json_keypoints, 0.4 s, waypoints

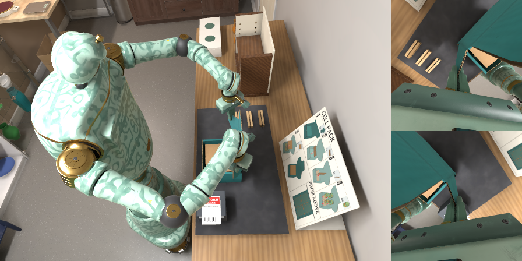R 507 -127 217, 2 4 -100, 86 -51 0, 2. L 503 129 216, 3 -6 -100, -85 -53 0, 2. Base. Camera 471 -601 1158, -11 57 -81, 99 2 -12
{"right": {"points": [504.5, -131.6, 336.8, 497.4, -121.0, 217.0, 516.5, -132.3, 216.9]}, "left": {"points": [499.9, 136.2, 336.2, 494.1, 123.4, 216.5, 512.9, 135.1, 216.4]}, "base": [0.0, 0.0, 0.000]}

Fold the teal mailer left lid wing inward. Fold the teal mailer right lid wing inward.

{"right": {"points": [485.8, -114.0, 337.6, 484.4, -102.4, 217.7, 496.2, -118.6, 217.7]}, "left": {"points": [481.8, 118.2, 336.8, 480.9, 105.3, 217.1, 492.3, 121.7, 216.9]}, "base": [-0.3, -0.2, 0.000]}
